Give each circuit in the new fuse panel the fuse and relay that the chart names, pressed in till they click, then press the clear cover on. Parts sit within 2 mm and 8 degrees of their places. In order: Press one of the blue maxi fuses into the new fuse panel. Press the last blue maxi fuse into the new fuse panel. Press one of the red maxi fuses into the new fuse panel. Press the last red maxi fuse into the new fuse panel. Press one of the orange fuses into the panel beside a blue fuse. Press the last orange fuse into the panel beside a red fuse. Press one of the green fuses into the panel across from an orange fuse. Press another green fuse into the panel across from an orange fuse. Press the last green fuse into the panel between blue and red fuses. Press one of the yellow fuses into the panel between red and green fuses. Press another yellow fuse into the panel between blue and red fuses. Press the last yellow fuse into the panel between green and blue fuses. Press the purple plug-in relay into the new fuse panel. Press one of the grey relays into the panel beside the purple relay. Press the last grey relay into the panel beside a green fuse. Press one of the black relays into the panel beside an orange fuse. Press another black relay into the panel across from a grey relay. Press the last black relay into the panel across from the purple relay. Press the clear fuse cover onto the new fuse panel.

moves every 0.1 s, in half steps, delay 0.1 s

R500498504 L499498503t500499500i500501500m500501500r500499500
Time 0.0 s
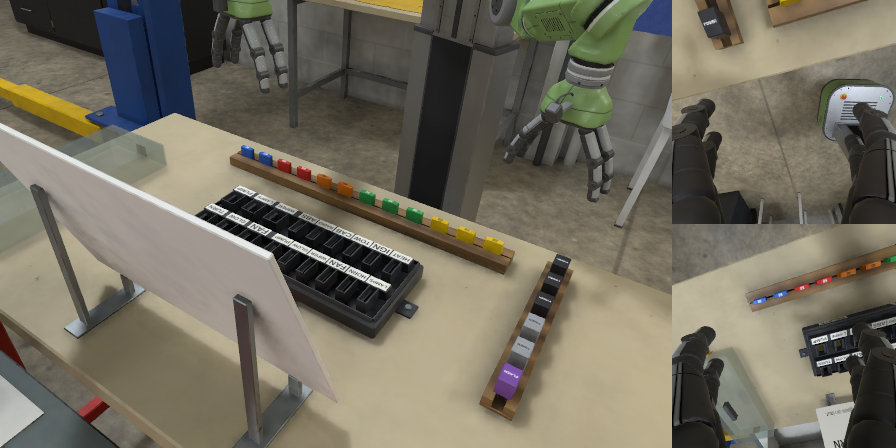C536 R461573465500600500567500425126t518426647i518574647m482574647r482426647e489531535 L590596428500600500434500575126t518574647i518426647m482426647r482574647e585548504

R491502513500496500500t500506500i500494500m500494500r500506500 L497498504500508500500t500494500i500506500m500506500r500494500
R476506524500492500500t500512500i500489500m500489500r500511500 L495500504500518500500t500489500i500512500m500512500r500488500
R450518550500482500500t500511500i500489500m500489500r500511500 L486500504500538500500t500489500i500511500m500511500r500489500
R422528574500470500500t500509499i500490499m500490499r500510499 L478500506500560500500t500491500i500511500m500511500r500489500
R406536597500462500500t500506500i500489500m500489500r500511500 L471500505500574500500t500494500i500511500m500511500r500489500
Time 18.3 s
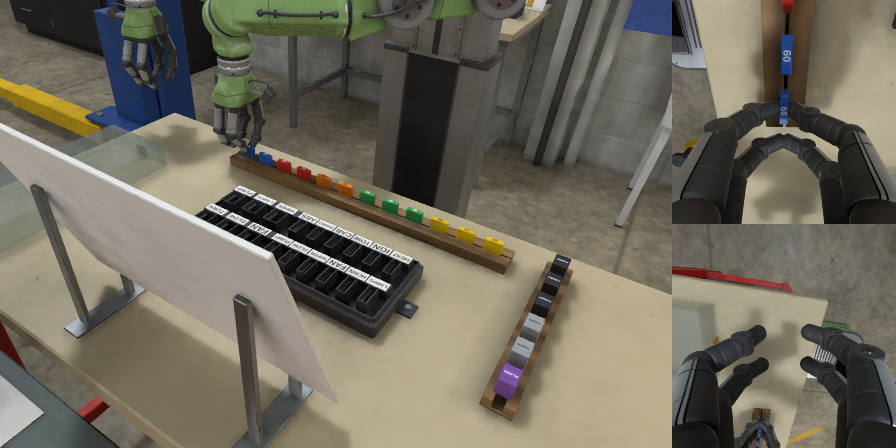C536 R400599520500600500539500592032t518476646i518524646m482524646r482476646e469560545 L452616481500600500445500416002t518508645i518491646m482496645r482504645e529546493

L503450498500502500500
L509444487500508500500
L516446469500518500500
L528456439502532499500
L538468414502546499500
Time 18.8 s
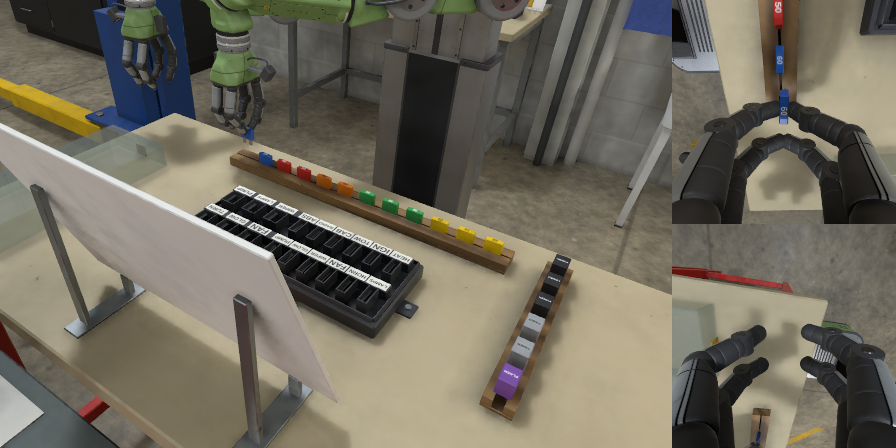C536 R400599520500600500539500592032t518476646i518524646m482524646r482476646e469560545 L454603476499600500438499421002t518508645i518491646m482496645r482504645e531541491

L544484398500554500500e519490459
L546494394500556500500e516494459
L547498392499558498500e515498457
L546498394499558498500e512498456
L546498394498558501500e511496455
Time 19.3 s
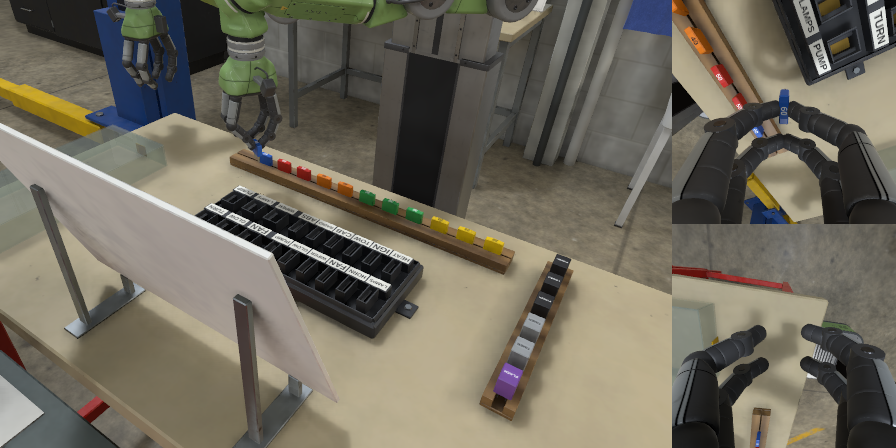C536 R401599520500600500539500592032t518476646i518524646m482524646r482476646e469560545 L465601450500600501409500459002t518508645i518491646m482496645r482504645e536540480

L546498394498558501500e510500453
L547498392498560501500
L547500392499560498500
L547498392497558499500
L546500394498558501500
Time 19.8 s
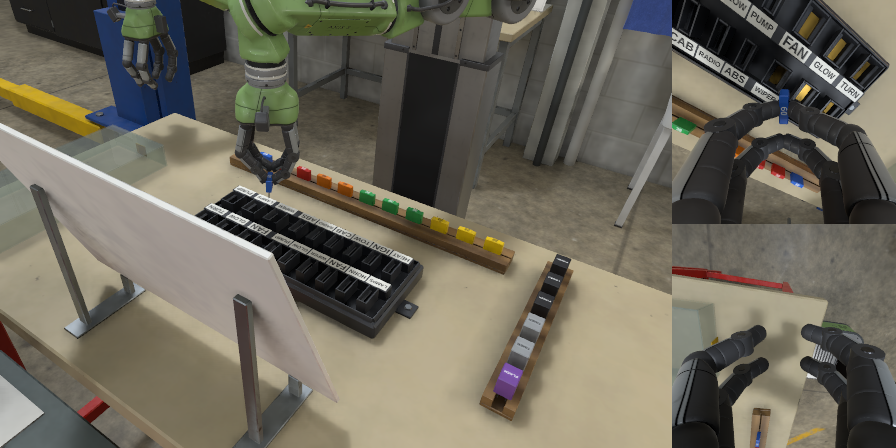C536 R401599520500600500539500592032t518476646i518524646m482524646r482476646e469561545 L475601425500600501400500505002t518508645i518491646m482496645r482504645e538538470

L546502397498556501500
L543508404498552501500
L533516429498540501500
L523520454498528501500
L512518478
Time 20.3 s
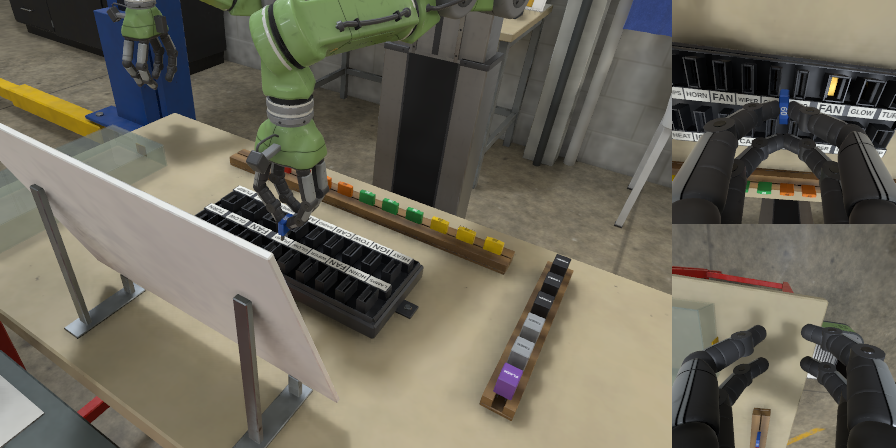C536 R400599520500600500539500592032t518476646i518524646m482524646r482476646e469561545 L485603400500600501413500549002t518508645i518491646m482496645r482504645e538532455

L506514494
hold
hold
hold
hold
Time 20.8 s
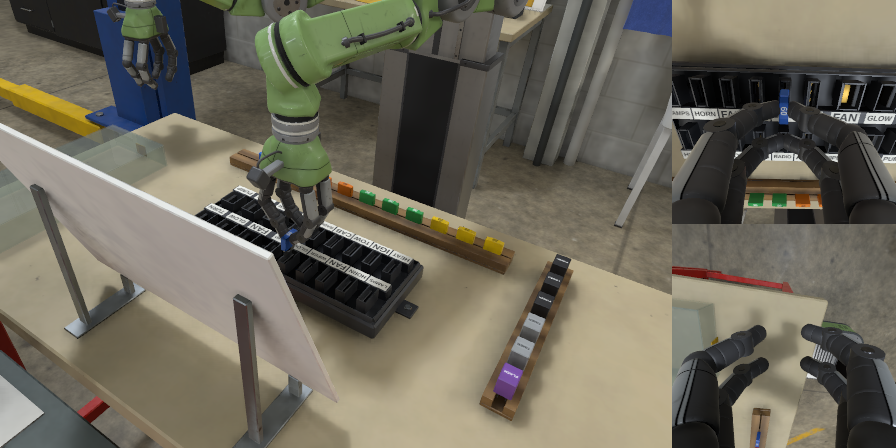C536 R400599520500600500539500592032t518476646i518524646m482524646r482476646e469561545 L486606397500600500416500554002t518508645i518491646m482496645r482504645e538533454

L501506502498502497500
L499514503496502493500e487508499
Re497500499 L499516503e490516499
L501514502
L503514501
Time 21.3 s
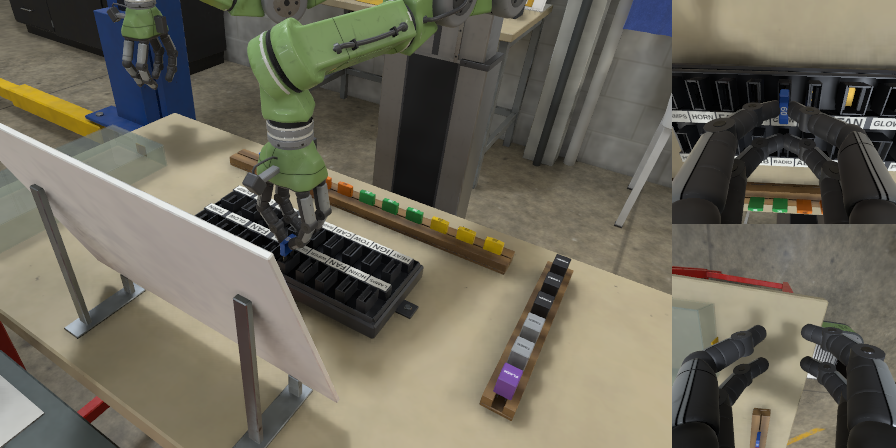C536 R400599520500600500539500592032t518476646i518524646m482524646r482476646e469561545 L486609397503600498416504555002t518508645i518491646m482496645r482504645e537535454

L504514502
L504510502
hold
hold
L504508502
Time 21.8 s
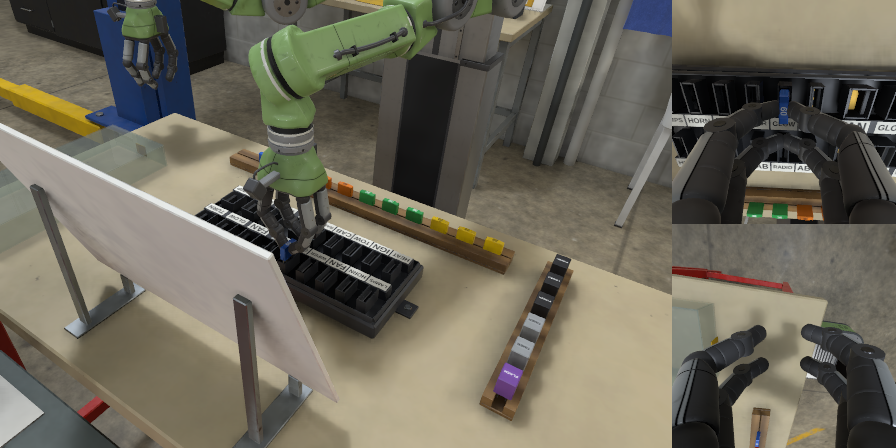C536 R401599520500600500539500592032t518476646i518524646m482524646r482476646e469561545 L486611397503600498416504555002t518508645i518491646m482496645r482504645e537537454

L504514502
L504518502
L505522504
L505528504
L506532506t500464473
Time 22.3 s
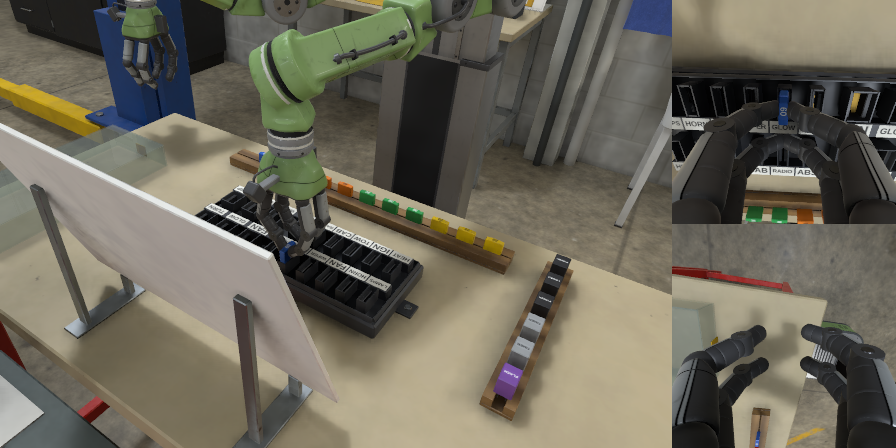C536 R401599520500600500539500592032t518476646i518524646m482524646r482476646e469561545 L486612396502600497416504555001t518508645i518490646m482496645r482504645e537537454

L505528504
Lt500463472
hold
hold
L505514504t500479488i500533481m500529481r500471481
L505506504t501500500i500501500m500501500r500499500e499504498
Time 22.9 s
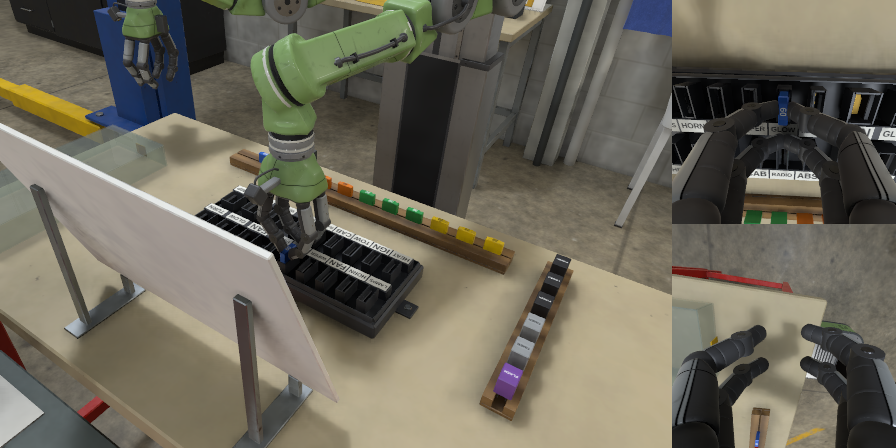C536 R401599520500600500539500592032t518476646i518524646m482524646r482476646e469561545 L486613396502600496416504554002t518508645i518490646m482496645r482504645e537538454

L505502504t500501500i500500501m500499500r500501500e499506498
L505500504503500498500t500501500i500499500e499508498
Re500498500 L504496502t500501499i500500499m500499499r500501499e499508498
Re500496500 L505490504t500502500i500499499e499508498
Re499494498 L505478504t500503500i500498499m500498500r500502500e500504500
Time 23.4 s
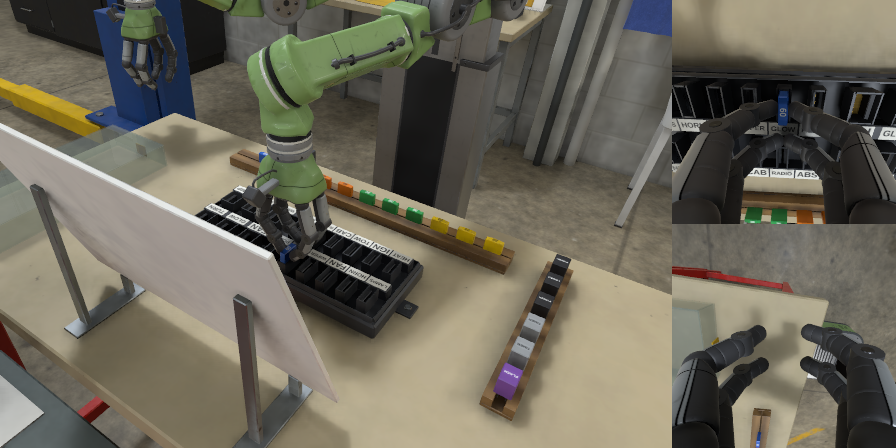C536 R400599520500600500539500592032t518476646i518524646m482524646r482476646e469561545 L486613397503600498416504555008t518511645i518487646m482492645r482508645e537541454

L503466505500498500500m500498500r500502500e500494500
L498460516500492500500t500503501i500497500m500493501r500507501e500492507
L491462534500480500500t500503501m500493501r500507501
L483476566500462500500m500494501r500506501
L475490594500446500500t500502501
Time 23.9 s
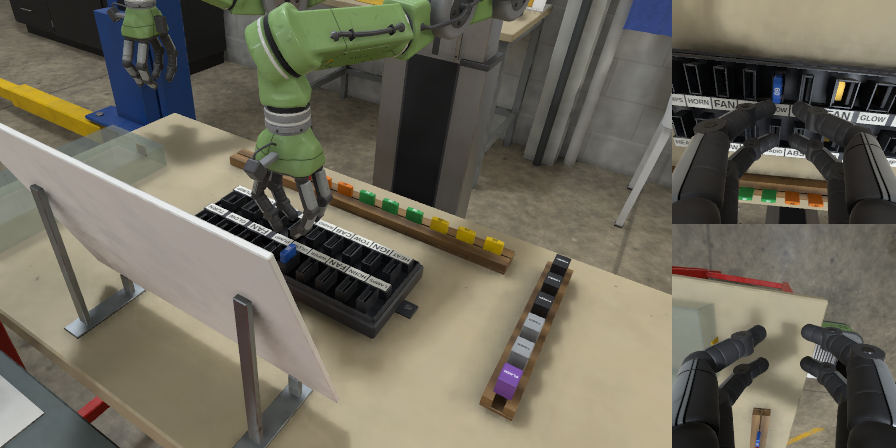C536 R401599520500600500539500592032t518476646i518524646m482524646r482476646e470560545 L485605401503600498411504546015t518515646i518484646m482486646r482514646e537540457

L469498610500438500500
L467500616498434501500m500499500r500501500
L468500616501432502500
L467500616501432502500r500501500
L467500616501432502500
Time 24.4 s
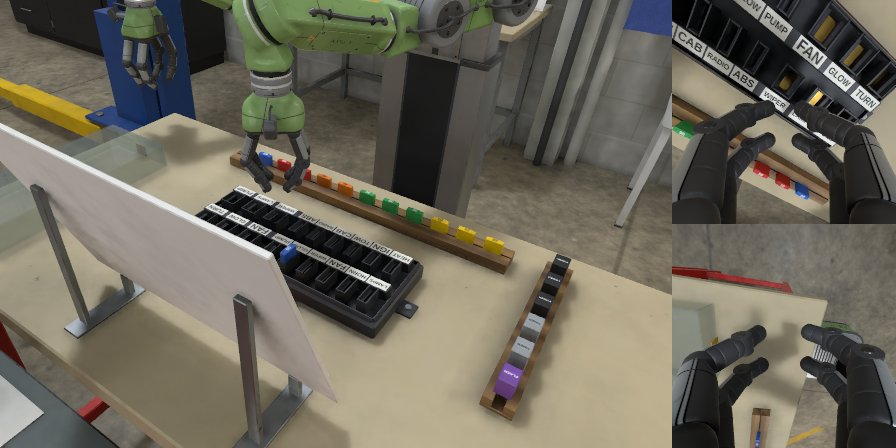C536 R400599520500600500539500592032t518476646i518524646m482524646r482476646e470560545 L476604430503600499400502491017t518517647i518484646m482484646r482516646e539548472

L466500617501432502500
L466500617501432502500
L467502616501434502500
L470508612502436503500
L472516604502440503500
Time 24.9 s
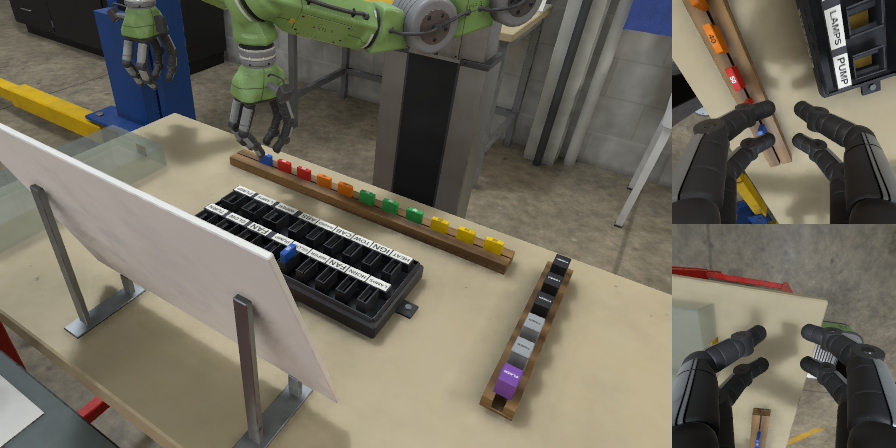C536 R400599520500600500539500592032t518476646i518524646m482524646r482476646e470560545 L466605462501600500426500432017t518517647i518484646m482484646r482517646e537556487

L479526578501452502500
L487532551501468502500
L495530525
L501522509501496502500
L503510501
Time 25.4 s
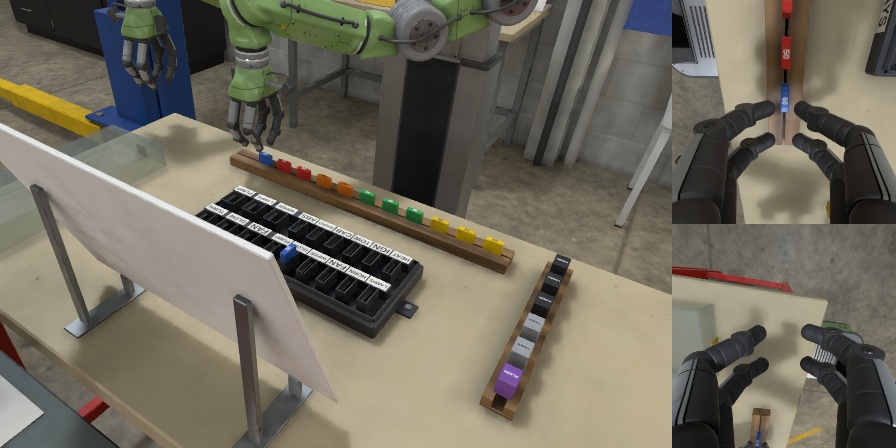C536 R400599520500600500539500592032t518476646i518524646m482524646r482476646e470560545 L462611474500600500445500416017t518517647i518484646m482484646r482517646e537560492

hold
hold
hold
L503512501
L504522500t500497500i500502500m500502500r500498500
L504524500t500495500i500504500m500504500r500496500
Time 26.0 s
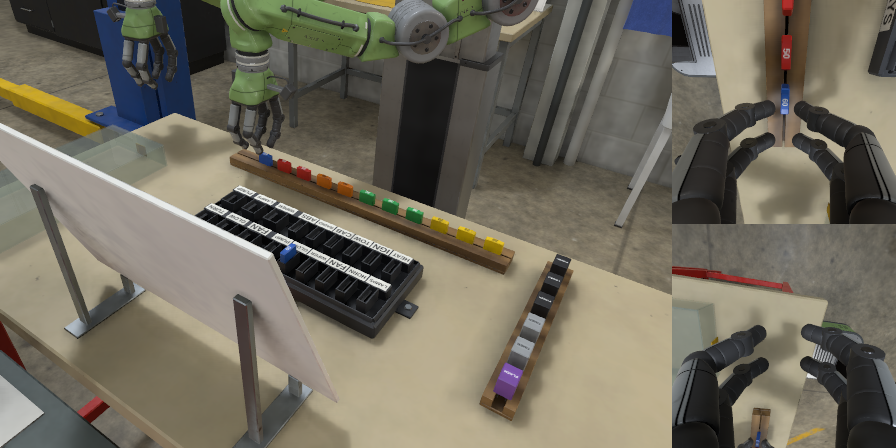C536 R400599520500600500539500592032t518476646i518524646m482524646r482476646e470560545 L462613474500600500445500416017t518517647i518484646m482484646r482517646e537561492

L503516501t500495500m500504500r500496500
L503508501t500495500i500504500m500504500r500496500
L503502501t500495500i500504500m500504500r500496500
Lt500499500i500504500m500504500r500496500
Li500499500m500504500r500495500
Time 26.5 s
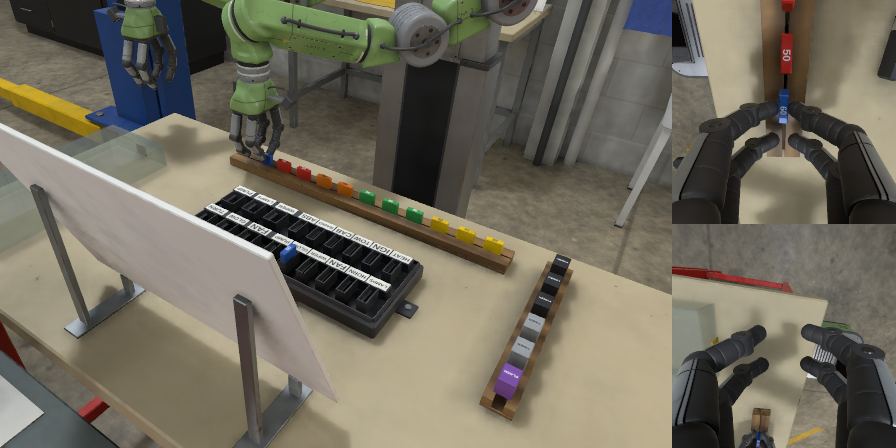C536 R400599520500600500539500592032t518476646i518524646m482524646r482476646e470560545 L462617474500600500445500416007t518510647i518488647m482489646r482512646e537563492

Lm500504500r500495500
Lt500500499m500505500r500495500
Lt500491496i500512495m500510495r500490495
Lt500475487i500535480m500531479r500469479
Lt500464474i500549460m500545458r500455458
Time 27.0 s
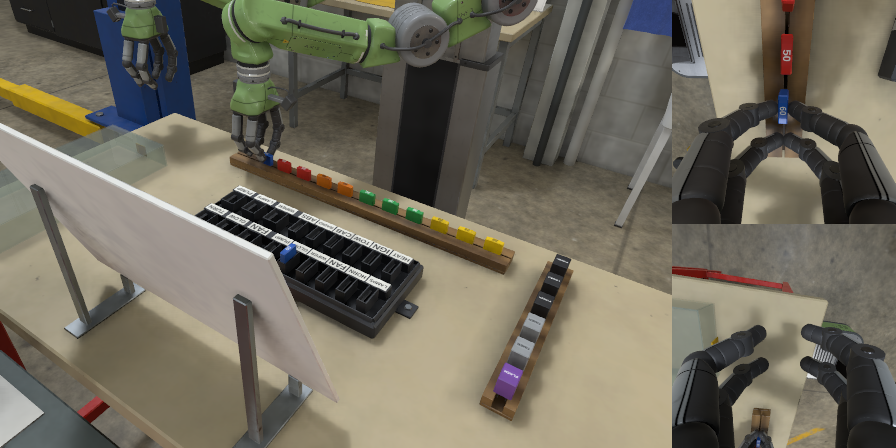C536 R400599520500600500539500592032t518476646i518524646m482524646r482476646e470560545 L462617474500600500445500416006t518510646i518488646m482494646r482506647e537563492

L503496501t500461469i500551453m500548452r500452452
L503488501t500462470m500547454
L503478501r500453454
L503462501t500463471
L504450500500502500500
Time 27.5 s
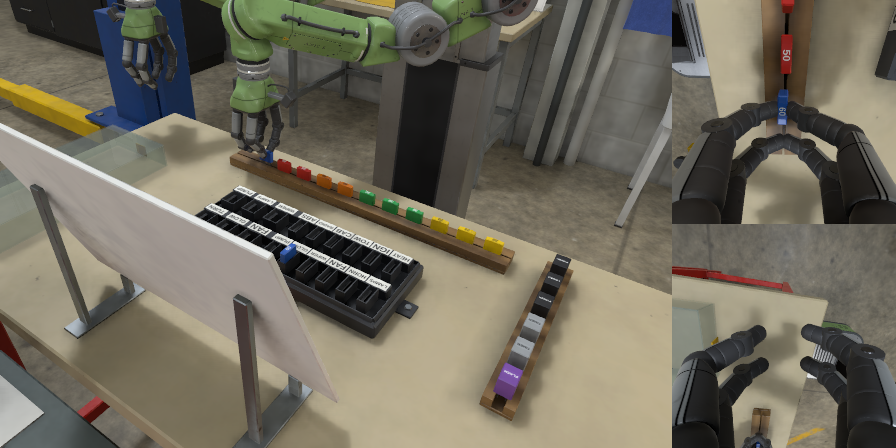C536 R400599520500600500539500592032t518476646i518524646m482524646r482476646e470560545 L462614474500600500445500416002t518507645i518489645m482496644r482504645e537562492

L511444488500510500500
L519446471500520500500
L535456444500536500500
L551470420499552498500
L561484406499562498500
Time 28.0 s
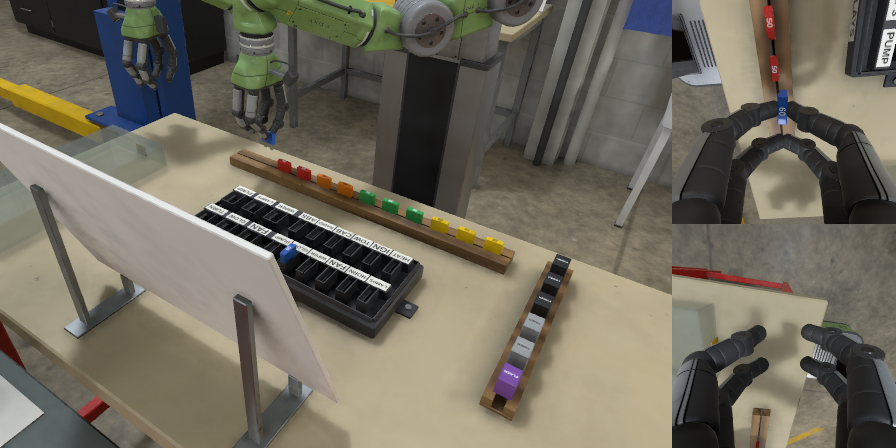C536 R400599520500600500539500592032t518476646i518524646m482524646r482476646e470560545 L467602466499600500430500428002t518507645i518489645m482496644r482504645e541556488

L562492401499566498500
L564498400499568498500
L562500401500568500500
L562500401500568500500
L562498401499568498500
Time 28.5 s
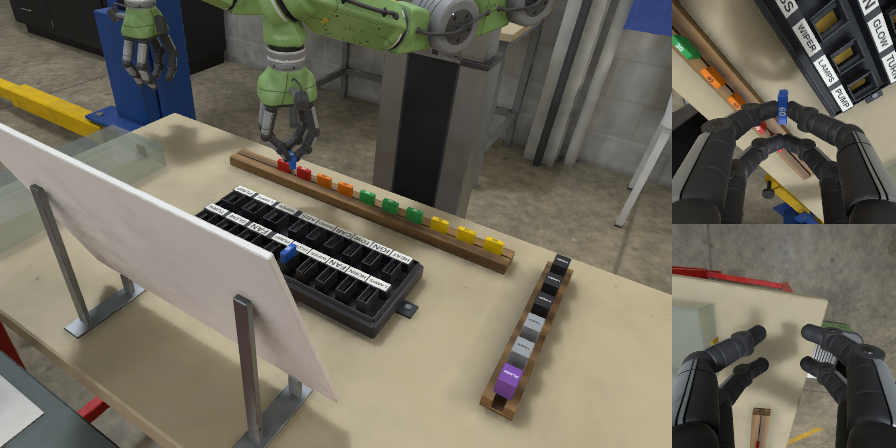C536 R401599520500600500539500592032t518476646i518524646m482524646r482476646e470560545 L481601443500600501404500473002t518507645i518489645m482496644r482504645e547553481

L562498401497568499500
L563500402498568501500
L563504405500566500500
L557508411499560498500
L544516431497546499500
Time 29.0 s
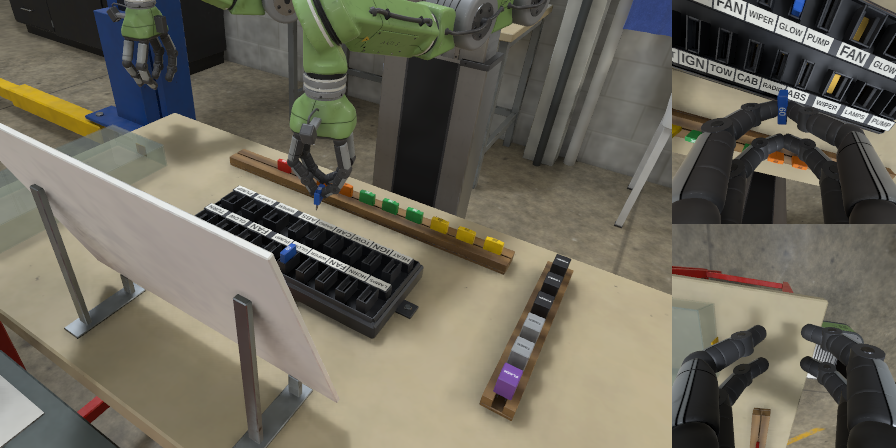C536 R401599520500600500539500592032t518476646i518524646m482524646r482476646e470560545 L498601415500600501407500537002t518507645i518489645m482496644r482504645e551547469

L529522456498530501500
L514520481498516501500
L507514496
hold
hold
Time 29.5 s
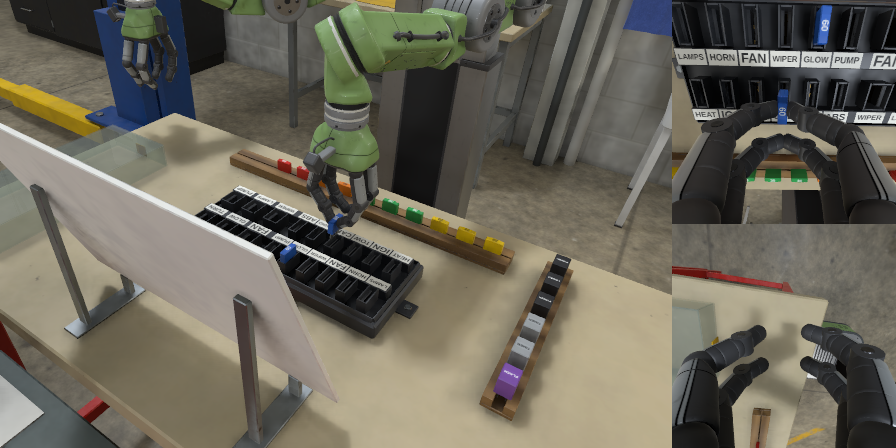C536 R401599520500600500539500592032t518476646i518524646m482524646r482476646e470560545 L503606407500600500416500555002t518507645i518489645m482496644r482504645e552548466

hold
hold
L501508502497500495500
L499514503495500492500
L498516504496500493500
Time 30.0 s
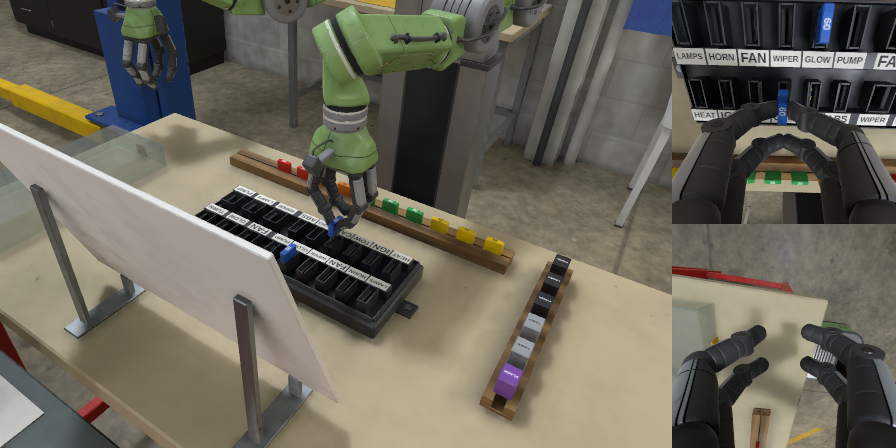C536 R401599520500600500539500592032t518476646i518524646m482524646r482476646e470560545 L503607407502600499416503555002t518507645i518489645m482496644r482504645e552548466

L501514502
L503516501
L503514501
L503508501
hold
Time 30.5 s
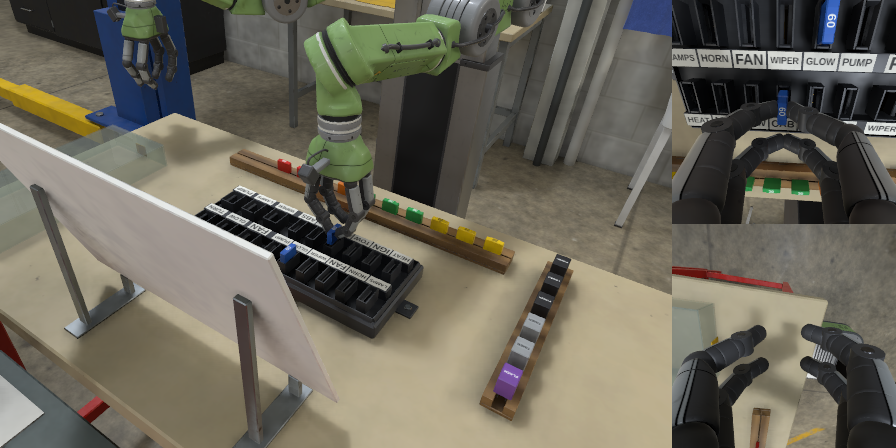C536 R401599520500600500539500592032t518476646i518524646m482524646r482476646e470560545 L502611407504600497416505554002t518507645i518489645m482496644r482504645e551550467

hold
hold
L503508501
L503512501
L504516502
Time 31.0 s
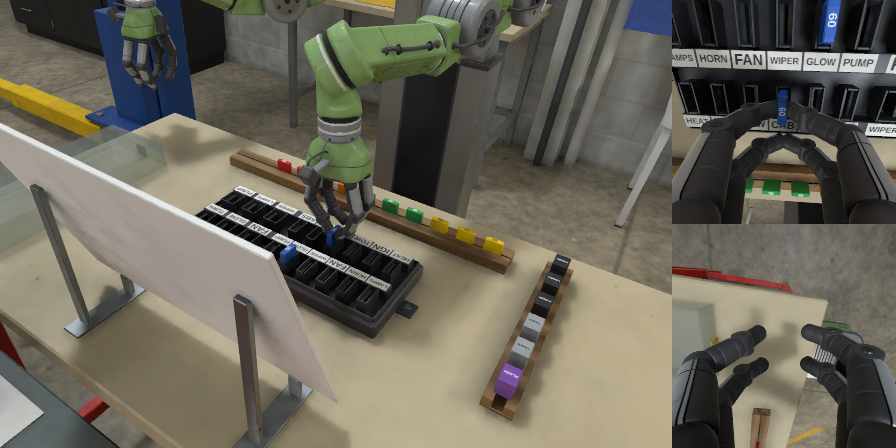C536 R400599520500600500539500592032t518476646i518524646m482524646r482476646e469560545 L502611407504600497416505554002t518507645i518489645m482496644r482504645e551550467

L504522502
L504528502
L504532502t500464473
L504524502t500464471i500551454
hold
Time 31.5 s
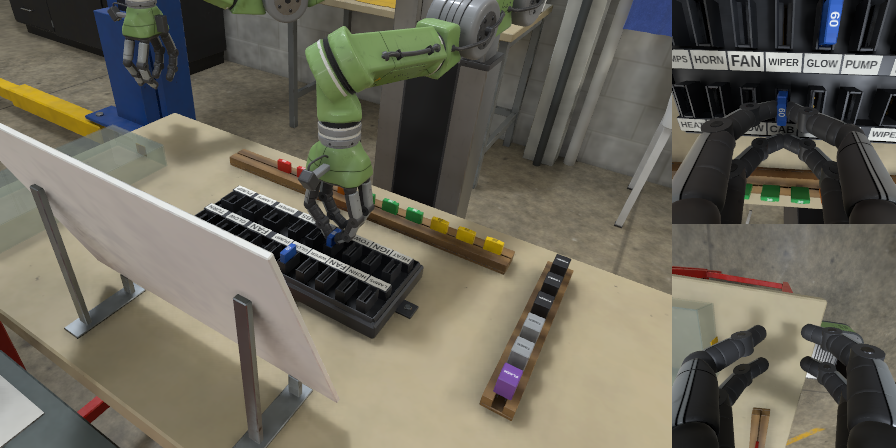C536 R401599520500600500539500592032t518476646i518524646m482524646r482476646e469560545 L502613407504600496416505554001t518506644i518489645m482496644r482504645e551551467

L504524502
hold
L504522502t500471480i500543469m500539468r500461468
L506514501t500490495i500518493m500516492r500484492
L506506501t500501500i500501500m500500501r500500501
L504504502t500501500i500500501m500499500r500501500
L504500502t500501500i500499500m500499499r500501499
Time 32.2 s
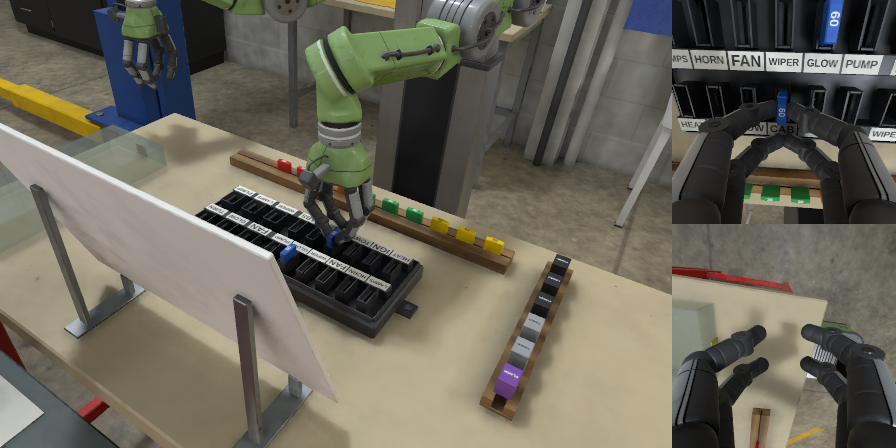C536 R400599520500600500539500592032t518476646i518524646m482524646r482476646e469560545 L502613407504600497416505554005t518508645i518487646m482494646r482506646e551552467

L504496502t500501500i500499500m500499499r500501499
L504490502t500503499i500498499m500498499r500502499
L504478502
L502464503t500502500
L495458515500490500500t500503501i500498500m500494501r500507501
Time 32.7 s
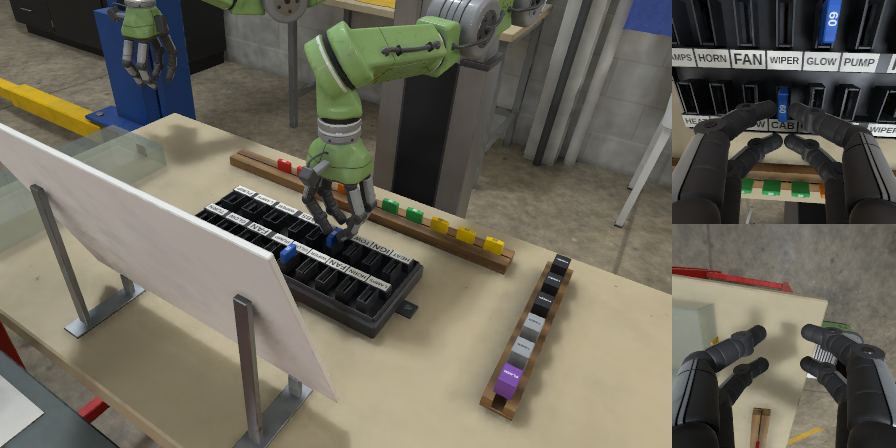C536 R401599520500600500539500592032t518476646i518524646m482524646r482476646e470560545 L503610407504600497416505554011t518512644i518485645m482491644r482509645e551550467

L486460533500476500500t500504502i500499501m500493502r500507502
L471476562500456500500i500499501r500506502
L460490585498438501500t500503501m500496501r500504501e493508538
L453500601498426501500
L450500608499422503500
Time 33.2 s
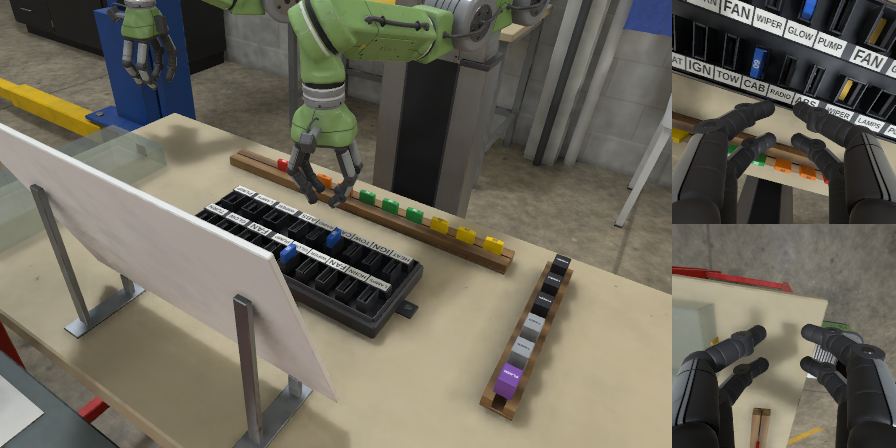C536 R401599520500600500539500592032t518476646i518524646m482524646r482476646e470560545 L495604421504600498403505522017t518516646i518483646m482484646r482516647e550550472

L450500608499420503500
L448500607499420503500
L449500606500420504500
L450502608500420504500
L453508604500422504500
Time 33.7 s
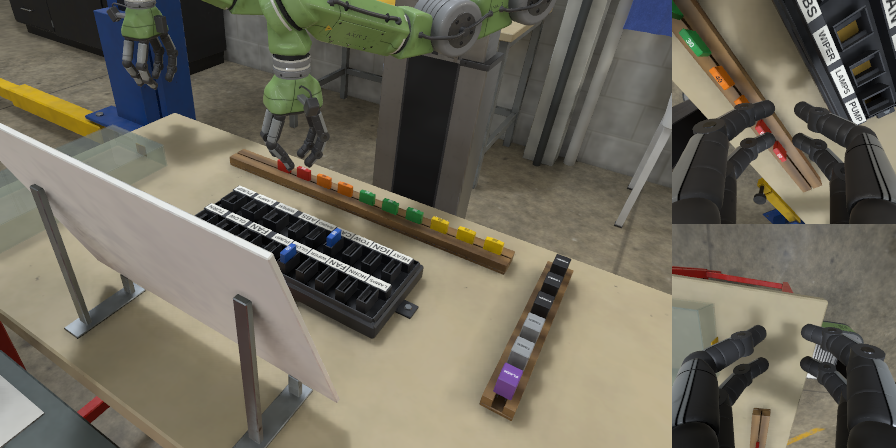C536 R400599520500600500539500592032t518476646i518524646m482524646r482476646e470560545 L482604449503600499412502453018t518517646i518483646m482483646r482517647e548555483

L455516596500428504500
L467526574502444503500
L478530547502464503500
L491528523502482503500
L500522507
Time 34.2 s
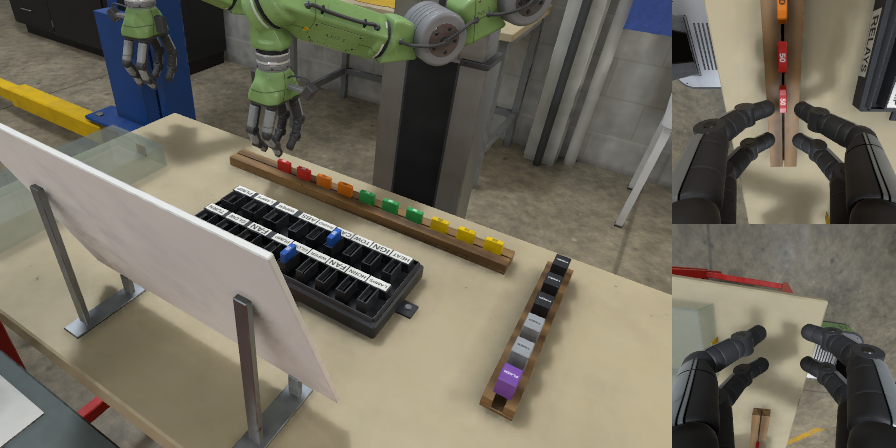C536 R400599520500600500539500592032t518476646i518524646m482524646r482476646e470560545 L472610468501600500444500417018t518517646i518483646m482483646r482517647e544562490

L504512500
hold
L503500501
hold
L503502501
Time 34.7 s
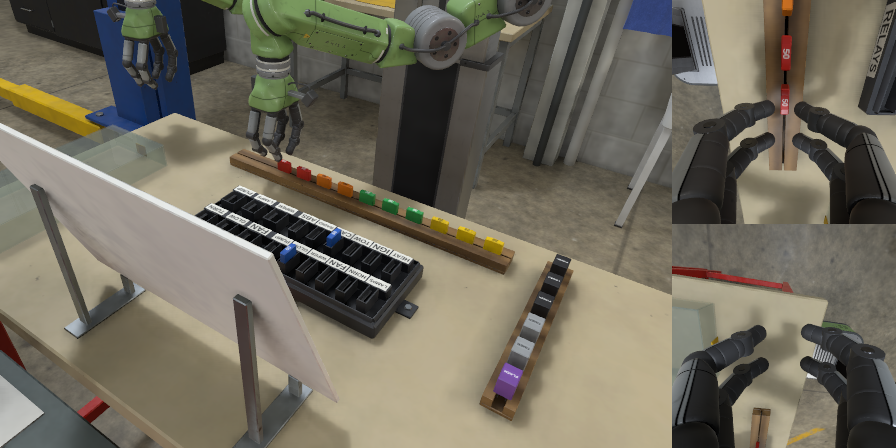C536 R401599520500600500539500592032t518476646i518524646m482524646r482476646e470560545 L472613468500600500445500416018t518517646i518483646m482483646r482517647e545563491

L503510501
L503520498t500498500i500502500m500503500r500497500
L503522498t500496500i500504500m500505500r500495500
L503518501i500504500r500495500
Lt500496500i500504500m500505500r500495500
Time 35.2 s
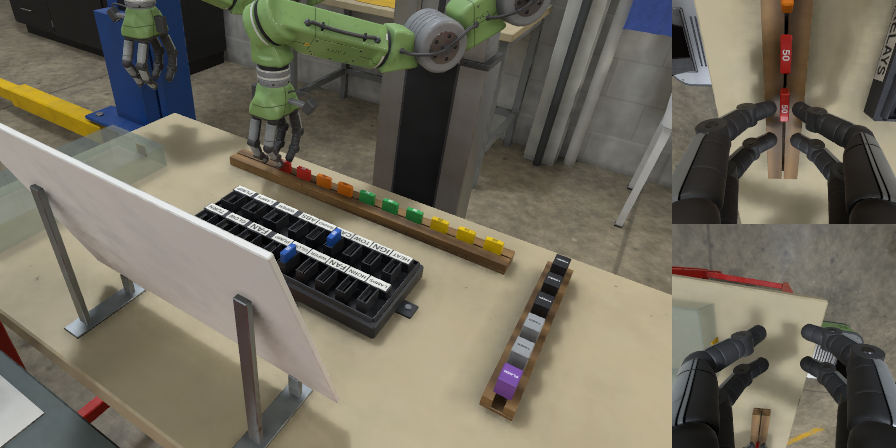C536 R400599520500600500539500592032t518476646i518524646m482524646r482476646e470560545 L472617468500600500445500416013t518514646i518486646m482486647r482514647e545565491

Lt500496500i500505500m500505500r500495500
L503500501m500505500r500495500
Lt500501500i500501500m500505500r500495500
Lt501500500i500502500m500501500r500499500
Lt500484492i500524487m500522487r500478487
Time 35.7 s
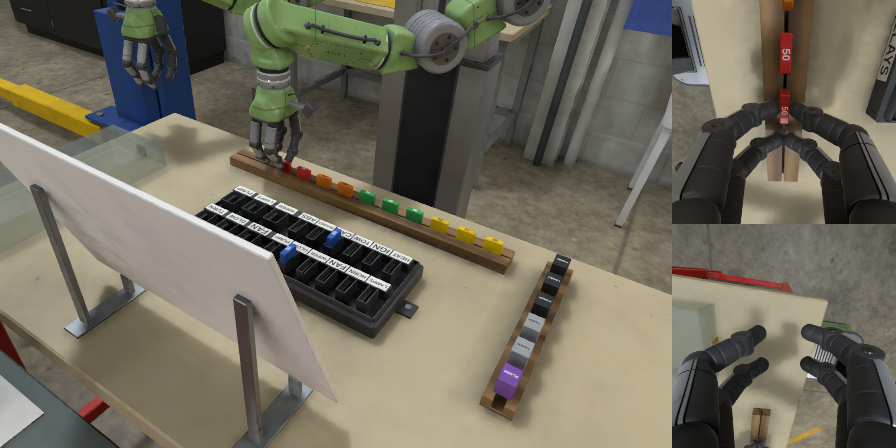C536 R401599520500600500539500592032t518476646i518524646m482524646r482476646e470560545 L472617468500600500445500416008t518512646i518489647m482493647r482507647e545565491

Lt500468481i500543469m500540468r500460468
Lt500460469i500551451m500548451r500452451
Lt500462471i500550453m500547454r500453454
L503496501
L503488501
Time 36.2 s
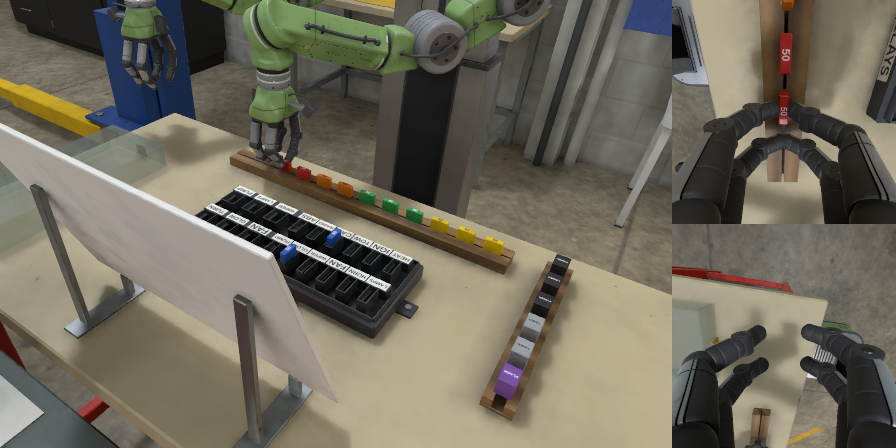C536 R400599520500600500539500592032t518476646i518524646m482524646r482476646e470560545 L472618468500600500445500416002t518508645i518491646m482496644r482504644e545565491

L503478501
L503462501
L503450498
L509444485500508500500
L516446466500520500500
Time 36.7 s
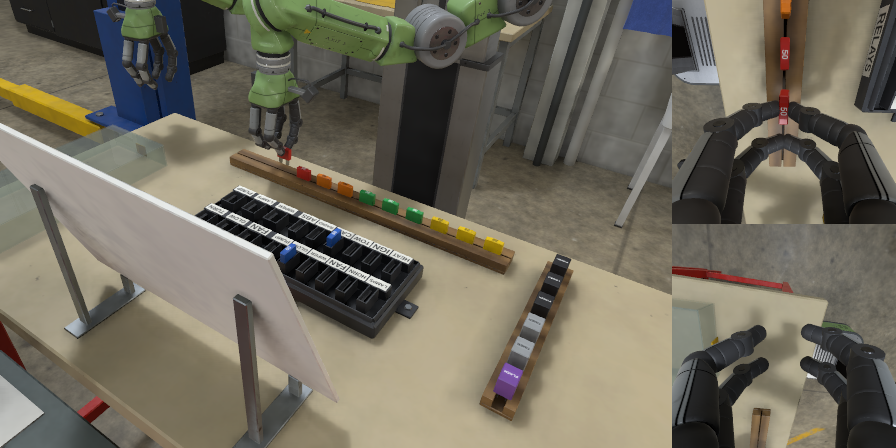C536 R400599520500600500539500592032t518476646i518524646m482524646r482476646e470560545 L472609467500600500445500417002t518508645i518491646m482496644r482504644e545563490

L524456434500538500500
L535470406499552498500
L542484388499562498500
L546494383500566500500
L545498381500568500500
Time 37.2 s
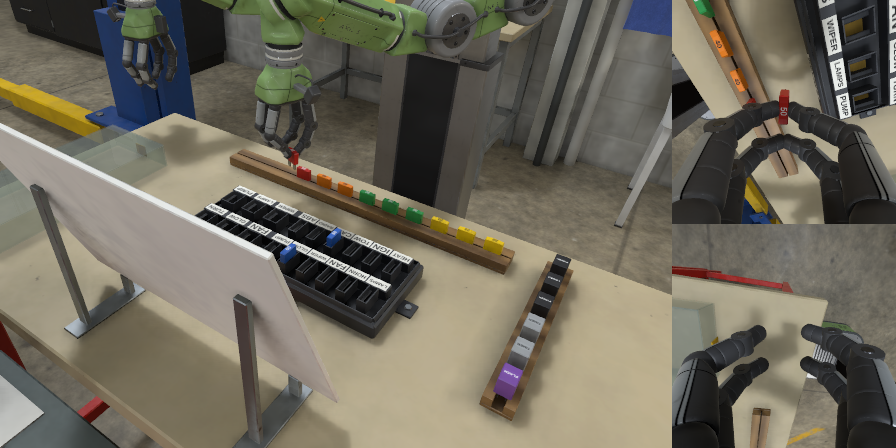C536 R401599520500600500539500592032t518476646i518524646m482524646r482476646e470560545 L480601446500600500416500446002t518508645i518491646m482496644r482504644e546556484

L545498381498568501500
L543496382498568501500
L546498383498568501500
L546498383498566501500
L546500383497566499500
